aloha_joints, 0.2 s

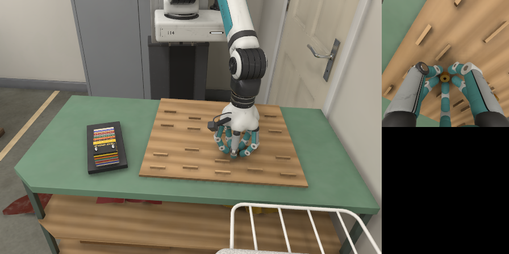R joints -8 55 74 0 51 -150, 706 96 26, 0 0 -100, -93 37 0, 29, tips 0 -22 147, 21 -7 146, 13 18 147, -13 18 147, -21 -7 147. Torso joints 712. Base. Camera 1319 -119 540, -81 12 -57, 12 99 3
[-0.145, 0.956, 1.290, 0.005, 0.895, -2.626, 0.18, 0.000, -0.022, 0.147, 0.021, -0.007, 0.146, 0.013, 0.018, 0.147, -0.013, 0.018, 0.147, -0.021, -0.007, 0.147, 0.712, 0.000, 0.000, 0.000]

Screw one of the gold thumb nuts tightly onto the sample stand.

[-0.145, 0.957, 1.289, 0.005, 0.895, -2.626, 0.12, 0.000, -0.017, 0.147, 0.017, -0.006, 0.147, 0.010, 0.013, 0.147, -0.010, 0.013, 0.147, -0.016, -0.005, 0.147, 0.712, 0.000, 0.000, 0.000]
